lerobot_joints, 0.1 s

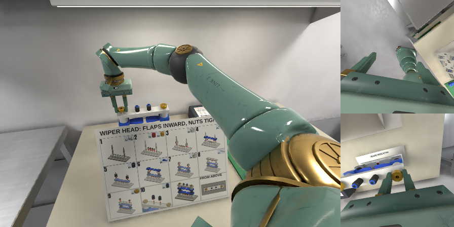R joints 108 31 -115 50 -100 101 -159, 609 -329 215, 0 1 -100, 60 80 1, 29. L joints 145 52 -119 98 163 -123 84, 425 304 401, 0 0 -100, 0 -100 0, 110. Torso joints 394. Base. Head -49 35. Camera 106 -66 567, 54 -61 -58, -75 -66 0
{"right_j1.pos": 107.6, "right_j2.pos": 31.1, "right_j3.pos": -115.3, "right_j4.pos": 49.9, "right_j5.pos": -99.8, "right_j6.pos": 100.6, "right_j7.pos": -159.3, "right_grip.pos": 26, "left_j1.pos": 145.1, "left_j2.pos": 51.7, "left_j3.pos": -118.6, "left_j4.pos": 98.2, "left_j5.pos": 163.4, "left_j6.pos": -122.9, "left_j7.pos": 83.8, "left_grip.pos": 100, "t1.pos": 394.0, "forward.pos": 0.0, "left.pos": 0.0, "turn_left.pos": 0.0, "pan.pos": -48.7, "tilt.pos": 35.5}

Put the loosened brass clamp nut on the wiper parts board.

{"right_j1.pos": 108.3, "right_j2.pos": 31.3, "right_j3.pos": -115.4, "right_j4.pos": 50.2, "right_j5.pos": -100.0, "right_j6.pos": 101.1, "right_j7.pos": -159.1, "right_grip.pos": 0, "left_j1.pos": 145.1, "left_j2.pos": 51.7, "left_j3.pos": -118.6, "left_j4.pos": 98.2, "left_j5.pos": 163.4, "left_j6.pos": -122.9, "left_j7.pos": 83.8, "left_grip.pos": 100, "t1.pos": 394.0, "forward.pos": 0.0, "left.pos": 0.1, "turn_left.pos": 0.0, "pan.pos": -48.6, "tilt.pos": 35.5}
